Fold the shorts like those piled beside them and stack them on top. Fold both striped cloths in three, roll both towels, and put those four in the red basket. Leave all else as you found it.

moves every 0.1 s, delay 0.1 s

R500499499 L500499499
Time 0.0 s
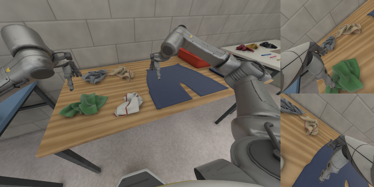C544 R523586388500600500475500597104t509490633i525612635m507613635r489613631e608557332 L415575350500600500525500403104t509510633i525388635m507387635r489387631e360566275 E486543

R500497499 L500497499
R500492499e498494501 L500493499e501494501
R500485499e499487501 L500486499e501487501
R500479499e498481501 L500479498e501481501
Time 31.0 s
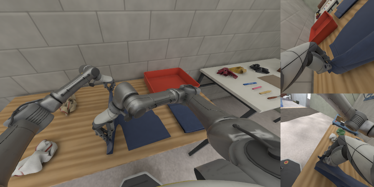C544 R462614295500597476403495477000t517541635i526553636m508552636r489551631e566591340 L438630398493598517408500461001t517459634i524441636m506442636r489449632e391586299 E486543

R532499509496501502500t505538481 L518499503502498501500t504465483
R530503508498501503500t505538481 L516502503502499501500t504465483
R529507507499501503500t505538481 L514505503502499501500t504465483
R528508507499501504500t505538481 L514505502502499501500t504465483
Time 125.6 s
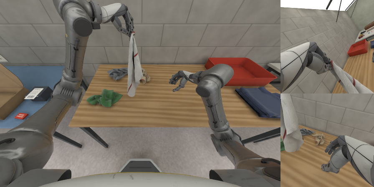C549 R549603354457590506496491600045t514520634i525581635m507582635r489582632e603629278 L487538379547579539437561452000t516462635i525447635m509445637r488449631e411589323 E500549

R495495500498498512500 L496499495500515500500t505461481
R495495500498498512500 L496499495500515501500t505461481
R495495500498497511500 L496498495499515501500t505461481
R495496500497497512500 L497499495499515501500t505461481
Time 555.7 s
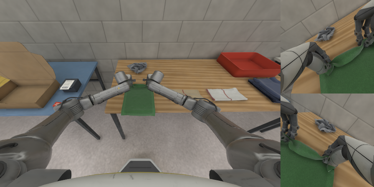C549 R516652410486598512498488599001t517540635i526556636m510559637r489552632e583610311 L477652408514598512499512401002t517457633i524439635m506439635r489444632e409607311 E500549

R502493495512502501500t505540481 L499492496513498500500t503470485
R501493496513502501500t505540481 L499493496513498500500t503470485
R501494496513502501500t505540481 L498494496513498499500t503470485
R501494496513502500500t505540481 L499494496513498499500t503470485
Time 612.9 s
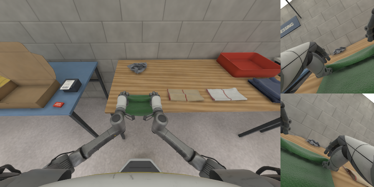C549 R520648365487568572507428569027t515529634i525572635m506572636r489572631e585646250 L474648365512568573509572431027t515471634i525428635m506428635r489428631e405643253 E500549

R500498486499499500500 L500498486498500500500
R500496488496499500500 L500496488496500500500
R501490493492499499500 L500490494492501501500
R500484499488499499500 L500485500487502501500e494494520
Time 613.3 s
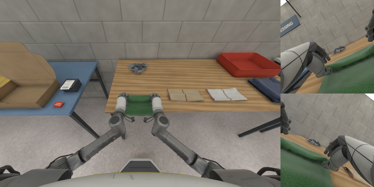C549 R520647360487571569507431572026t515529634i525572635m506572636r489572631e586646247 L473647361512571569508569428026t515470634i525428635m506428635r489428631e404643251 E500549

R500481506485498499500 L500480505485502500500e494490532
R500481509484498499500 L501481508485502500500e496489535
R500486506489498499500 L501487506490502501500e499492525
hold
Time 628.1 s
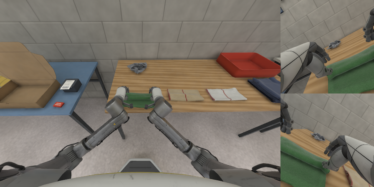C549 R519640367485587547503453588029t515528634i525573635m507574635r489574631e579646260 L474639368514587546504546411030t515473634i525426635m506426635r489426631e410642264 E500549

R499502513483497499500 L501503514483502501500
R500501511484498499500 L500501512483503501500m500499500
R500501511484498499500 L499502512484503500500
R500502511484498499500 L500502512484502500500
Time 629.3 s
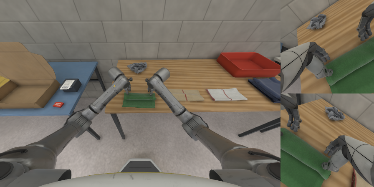C549 R519646379487596476492523597034t514526634i525576635m507576635r489576631e572628297 L474646381513596476494476403035t514475634i525424635m506424635r489424631e417623300 E500549

R500508501 L500508502
R500509498500500499500 L500510498
R500510498 L500509498
R500508499 L500508499
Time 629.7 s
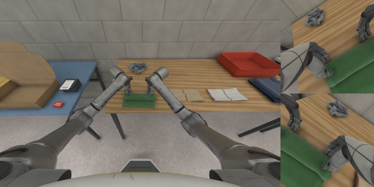C549 R519649380488595470492529595034t514526634i525576635m507576635r489576631e571625300 L474649382513595470494471404035t514475634i525424635m506424635r489424631e418621302 E500549

R500506499 L501506500
R501504499 L501504499
R501503499 L500503498
hold
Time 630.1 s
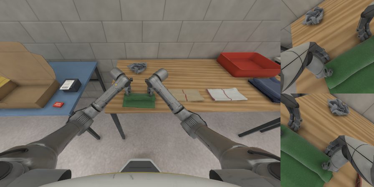C549 R519652380488595470492529595034t514525634i525576635m507576635r489576631e571626299 L474652382513595471494471404035t514475634i525424635m506424635r489424631e419622301 E500549

R500501499
L500500500
R500500499
Rt500503500i500499500m500499500r500498500 L500500499t500499500i500501500m500502500r500502500
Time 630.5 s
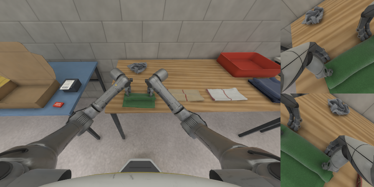C549 R519652380488595470492529595035t514525634i525576635m507576635r489576631e571626299 L474652382513595471494471404035t514475634i525424635m506424635r489424631e419622301 E500549

R500501499t501506500i500495500m500495500r500495500 L500501498499501500500t501496500i500505500m500505500r500505500
R500503498499500500500r500495500 L500503498498501500500
R500503498498499500500t501506500i500495500m500495500r500495500 L500502498498500500500t501496500i500505500m500505500r500505500
R500501498497499500500t501506500i500495500m500495500r500495500 L500501498498500500500t501496500i500505500m500505500r500505500
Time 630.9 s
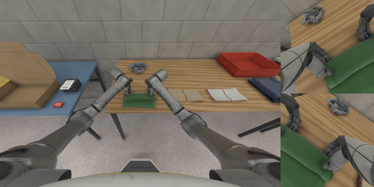C549 R519653380488594469492530595028t515528634i525572635m507572635r489572631e570626299 L474653382512594469493469405028t515472634i525429635m506429635r489428631e419622302 E500549

R500500498497500500500t500503500i500495500m500495500r500495500 L500500498498500500500i500505500m500505500r500505500
R500500498498500500500t500501499i500495500m500495500r500495500 L500500498498500500500t501496500i500505500m500505500r500505500
R500500498498500500500i500494500m500495500r500495500 L500500497497500500500t501495500i500505500m500505500r500505500
R500500497498500500500i500494500m500495500r500495500 L501500497497501500500i500506500m500505500r500505500
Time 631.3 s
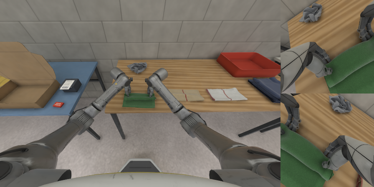C549 R519653379489593466491533594022t515529634i525567636m507566635r489566631e570626300 L474653381513593466493466406021t515470634i525434636m506434636r489434631e419621302 E500549

R500500497497499500500i500493500m500495500r500495500 L501500497498501500500t501495500i500506500m500506500r500505500
Rt500501500i500493499m500494499r500495500 L500500497498500500500t501494500i500507500m500506500r500505500
R500499498499500500500i499492499m500494499r500494500 Lt500497499i500508499m500507499r500505500
Ri499493499m500494500r500494500 Li500508499m500507499r500505500
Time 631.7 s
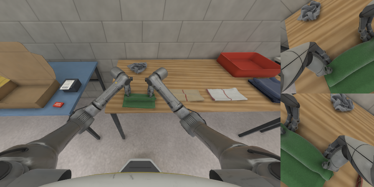C549 R519653378489592462490537593017t515527634i526560636m507561635r489560632e569625301 L474653380512592462492463407014t515469635i525439637m507439636r489440632e420621303 E500549

Ri499494500m500495500r500494500 Li499508498m500507499r500506500
Ri500494499m500494500r500495500 Li499507498m500507499r500506500
Rm500494500 Li499503499m500502499
Rt502517497i498492497m499496498 Lt502480495i498508497m499505497
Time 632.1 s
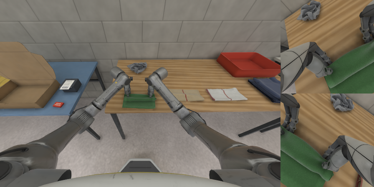C549 R519653378489592462491537593012t515526635i525554636m507555636r489553632e569625301 L474653380512592462492463408012t515473635i526446636m507444636r489447632e420621303 E500549

Rt504531491i496486494m499493495 Lt504467489i496515493m499508495
Rt505541484i494481490m499490493 Lt505459484i494520491m499511494
Rt505538485m499489494 L500500499t505460484
Rt504536485i494480490m499488494 Lt505460484m499512494
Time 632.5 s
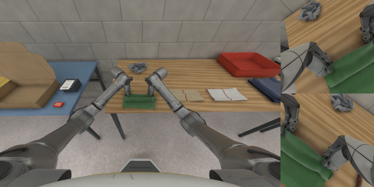C549 R519653378489592462491537593005t516532634i526553635m507555636r489552632e569625301 L474653380512592462492463408007t515470635i527448635m507444636r489447632e420621304 E500549

Rt504536485 Lt505459484i493519491m499513494
Rt504537485m499486494 Lt505459483i493519490m498514493
R501498499504500500500t505537485 L499498498504500500500t505459483m497515493
R502494497510501501500t505538484 L498494497510499500500t505458482
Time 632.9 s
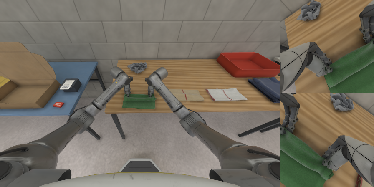C549 R519653378489592463491537593004t516533634i525553635m509554636r489553632e569625301 L474652380512592462492463407006t515469635i525448635m505445636r489447632e420621304 E500549

R502490496515502501500t505538484m496487493 L498490495515498500500t505458483i494520490
R503488495517503501500t505538484i493479490e514512482 L498488494517497500500t505459483
R503487495517502501500t505538484 L498488495518497500500t505459483
R502489496517502501500t505538484 L498489495517498499500t505459482
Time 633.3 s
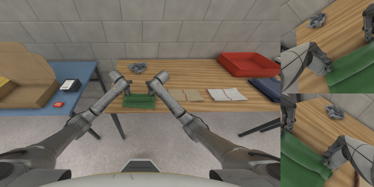C549 R520649378487598482494517598004t516534634i526553635m509555637r489553632e573629295 L474649379513597482496482402006t516467635i525447635m509444637r489447632e416625297 E500549

R502490497517502500500t505538484 L498490495517498499500t505459482
R501490497516502500500t505538484 L498490495516498500500t505459482
R501490497516502501500t505537484 L499491495516498500500t505460483
R502491497517502501500t505537484 L499491496516498500500t505460482
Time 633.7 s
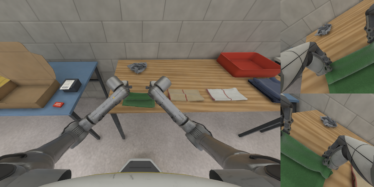C549 R520645378486599505496494600004t516535634i527553635m510556638r489553632e577634288 L473645379514599505499505400005t516466635i525447636m510444638r489447632e413630289 E500549

R502491498516502501500t505537484 L499490496516498499500t505460482
R501489498515502501500t505537484i492479490 L499489497515498499500t505460482
R500489499514502501500t505537484 L500490497514498500500t505460482e496507485
R501490499514502501500t505537484 L500490498514498500500t505460482
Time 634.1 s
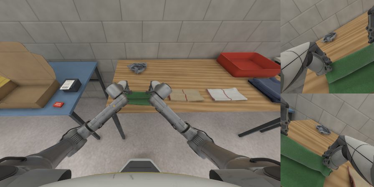C549 R520641378485595526499473596003t516535634i527554636m510556638r489553632e578638280 L473641379514595526502526404005t516466635i526446636m510443638r489447632e412635281 E500549

R501490500514502501500t504536484 L500490498514499500500t505460482
R500490499514502500500t504536484 L500489498514499499500t505461482
R500491499511501500500t504536484 L500492498511499499500t505461482
Rt504536484 Lt505461483
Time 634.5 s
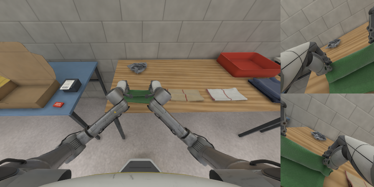C549 R520637379486589544502456590003t516536634i527554636m510557638r489553632e577641274 L473637379514589544504544410005t516465635i526446636m510443638r489447632e412638275 E500549

Rt504536484 Lt505461483
Rt504536484 L500498500t505461483
Rt504536484 Lt505461483
Rt504536484 Lt505461483
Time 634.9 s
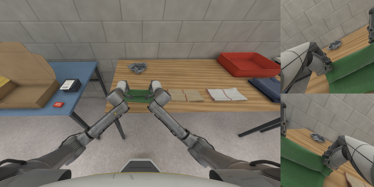C549 R520637379486588546502454589003t516536634i527554636m510557638r489553632e577642272 L473637379514588546504546411005t516465635i526446636m510443638r489447632e412638274 E500549

Rt504536484 Lt505461483
Rt504536484 Lt505461483
R501494500t504536484 L500494499t505461483
R501485500499500500500t504536484 L500485500499500501500t505461483
R500477500497500500500t504536484e502491518 L500477500497500501500t505461483
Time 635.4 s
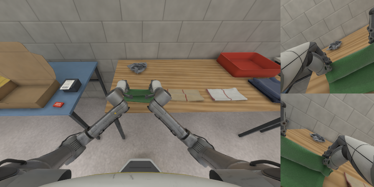C549 R520635380486588546502454589003t516536634i527554636m510557638r489553632e577641273 L473635379514588546504546411005t516465635i526446636m510443638r489447632e412638274 E500549

R500474499497500500500t504536484 L499475500496501500500t505461482
R500474499497499500500t504536484 L499474499497501500500t505461482
R500474499497499500500t504536484 L500474499497500500500t505461482
R500479499t504536484 L501479499498500500500t505461482
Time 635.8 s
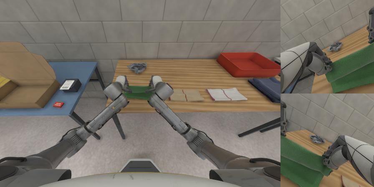C549 R520626379485590542502458591003t516536634i527554636m510557638r489553632e578638279 L473626379514590542503542409005t516465635i526446636m510443638r489447632e412635281 E500549

R500489499t504536484 Lt505461482
Rt504536484 Lt505461482
R500499499500500500500t504536484 L499499499t505461482
Rt504536484 Lt505461482
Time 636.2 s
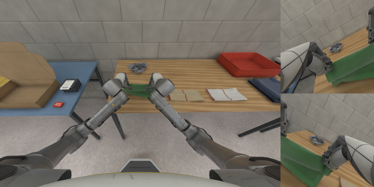C549 R520622379485590540502459591003t516536634i527554636m510557638r489553632e577636283 L473622379514590540504540408005t516465635i526446636m510443638r489447632e413633284 E500549

Rt504536484 Lt505461482
Rt504536484 Lt505461482
Rt504536484 Lt505461482
Rt504536484 Lt505461482
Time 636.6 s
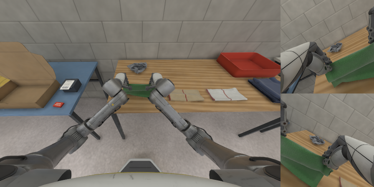C549 R520622380485590540502460591003t516536634i527554636m510557638r489553632e577636283 L473622379514590540504540409005t516465635i526446636m510443638r489447632e413633284 E500549

Rt504536484 Lt505461482
Rt504536484 Lt505461482 B505499500
Rt504536484 Lt505461482 B515497500
Rt504536484 Lt505461482 B526495501
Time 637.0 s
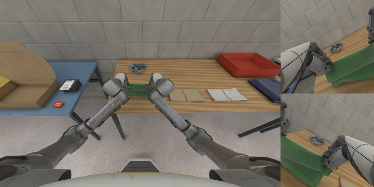C549 R520622380485590541502459591003t516536634i527554636m510557638r489553632e577637283 L473621380514590541504541409005t516465635i526446636m510443638r489447632e413633285 E500549

Rt504536484 Lt505461482 B536494502
Rt504536484 Lt505461482 B544492502
Rt504536484 Lt505461482 B550491502
Rt504536484 Lt505461482 B554490502
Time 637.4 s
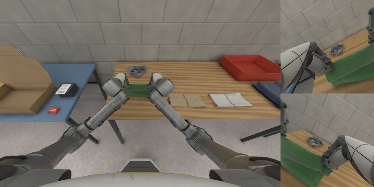C549 R520622380485590540502460591003t516536634i527554636m510557638r489553632e576636281 L473622380514590540504540408005t516465635i526446636m510443638r489447632e413633282 E500549

Rt504536484 Lt505461482 B556490502
Rt504536484 Lt505461482 B555490502
Rt504536484 Lt505461482 B553490502
Rt504536484 Lt505461482 B548491502
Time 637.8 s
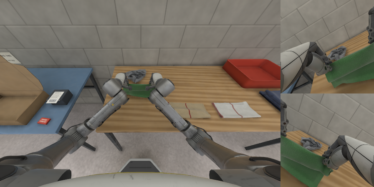C549 R520622379485590540502460591003t516536634i527554636m510557638r489553632e576636280 L473622379514591540504540408005t516465635i526446636m510443638r489447632e412633281 E500549

Rt504536484 Lt505461482 B542492501
Rt504536484 Lt505461482 B533494501
R500497497t504536484 Lt505461482 B523496501
Rt504536484 Lt505461482 B512498501
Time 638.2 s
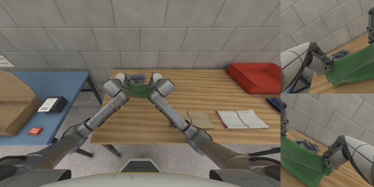C549 R520622379485590540502460592003t516536634i527554636m510557638r489553632e576636281 L473622379514591540503540408005t516465635i526446636m510443638r489447632e412633282 E500549

Rt504536484 Lt505461482
Rt504536484 Lt505461482
Rt504536484 Lt505461482
Rt504536484 Lt505461482
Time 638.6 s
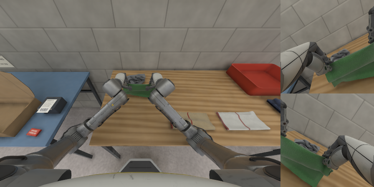C549 R520622379485590540502459591003t516536634i527554636m510557638r489553632e577637283 L473622379514590540503540409005t516465635i526446636m510443638r489447632e413633284 E500549

Rt504536484 Lt505461482
Rt504536484 Lt505461482
Rt504536484 Lt505461482
Rt504536484 Lt505461482
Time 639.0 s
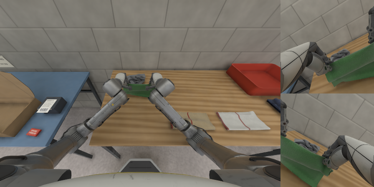C549 R520622379485590540502460591003t516536634i527554636m510557638r489553632e577636283 L473622379514590540504540408005t516465635i526446636m510443638r489447632e413633284 E500549

Rt504536484 Lt505461482
Rt504536484 Lt505461482
Rt504536484 Lt505461482
Rt504536484 Lt505461482
R504499499t504536484 L504499499t505461482
R521499498t504536484 L521499499t505461482
